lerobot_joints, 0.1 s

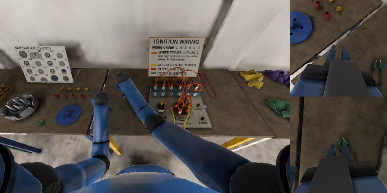R joints -35 46 60 -9 -79 19, 672 160 79, 45 13 -88, 28 -96 0, 23. L joints 2 8 115 -25 -89 31, 566 326 80, 51 43 -74, 65 -76 0, 23. Torso joints 617. Base. Head 0 52. Camera 106 0 710, 61 0 -79, 0 -100 0
{"right_j1.pos": -35.2, "right_j2.pos": 45.8, "right_j3.pos": 59.5, "right_j4.pos": -8.9, "right_j5.pos": -78.8, "right_j6.pos": 18.6, "right_grip.pos": 25, "left_j1.pos": 2.1, "left_j2.pos": 8.1, "left_j3.pos": 115.5, "left_j4.pos": -24.5, "left_j5.pos": -88.6, "left_j6.pos": 30.8, "left_grip.pos": 25, "t1.pos": 617.4, "forward.pos": 0.0, "left.pos": 0.0, "turn_left.pos": 0.0, "pan.pos": 0.1, "tilt.pos": 52.0}

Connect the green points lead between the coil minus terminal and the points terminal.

{"right_j1.pos": -35.3, "right_j2.pos": 44.7, "right_j3.pos": 59.2, "right_j4.pos": -9.0, "right_j5.pos": -77.4, "right_j6.pos": 18.9, "right_grip.pos": 25, "left_j1.pos": 2.1, "left_j2.pos": 8.2, "left_j3.pos": 115.4, "left_j4.pos": -24.5, "left_j5.pos": -88.6, "left_j6.pos": 30.8, "left_grip.pos": 25, "t1.pos": 617.3, "forward.pos": -0.2, "left.pos": 0.0, "turn_left.pos": 0.0, "pan.pos": 0.1, "tilt.pos": 52.0}
